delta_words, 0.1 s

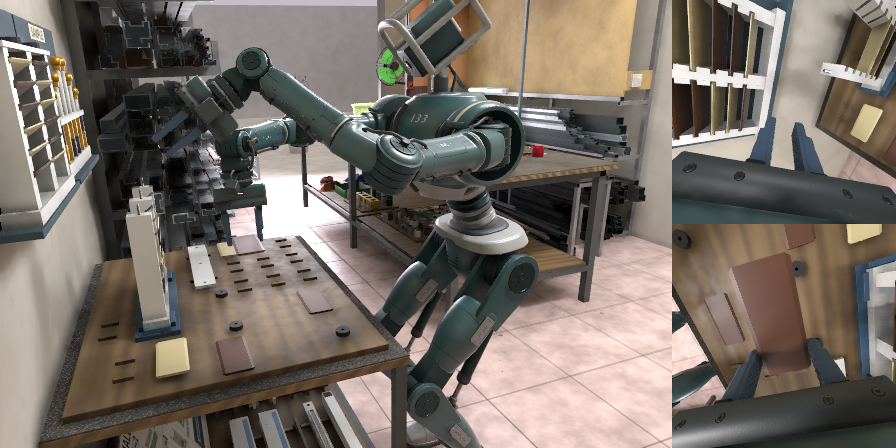R -215 349 1034, 3 100 -2, -96 3 -29, 57. L -307 113 876, -78 57 -25, 54 82 17, 22. Base. Camera 532, -1 30 95, 100 3 0

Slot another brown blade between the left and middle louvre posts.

R right 1 up 24 away 14 tipnear 3 cw 10 tipright 8 close 12 L right 34 down 22 away 32 tipnear 2 cw 6 tipleft 2
